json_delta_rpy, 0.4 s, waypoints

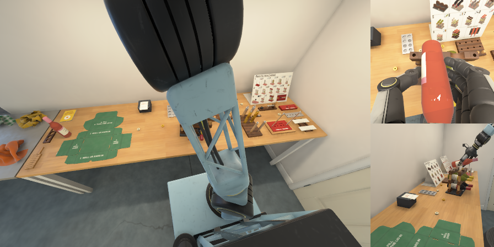R 629 1 300, 56 -18 -81, -30 -95 0, 49, tips 0 -34 175, 30 35 178, 0 39 178, -30 26 176. Base. Camera 15 186 922, 61 -15 -78, -23 -97 0

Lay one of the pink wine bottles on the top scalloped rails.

{"arm": {"position": {"x": 12.4, "y": -2.7, "z": -5.3}, "rotation": {"roll": -1.1, "pitch": -3.1, "yaw": -1.5}, "grip": 0.22, "thumb": {"thumb_x": 0.0, "thumb_y": 24.9, "thumb_z": -8.2}, "index": {"index_x": 0.0, "index_y": -17.4, "index_z": -3.8}, "middle": {"middle_x": 0.0, "middle_y": -23.9, "middle_z": -6.9}, "ring": {"ring_x": 0.0, "ring_y": 0.0, "ring_z": -0.1}}}
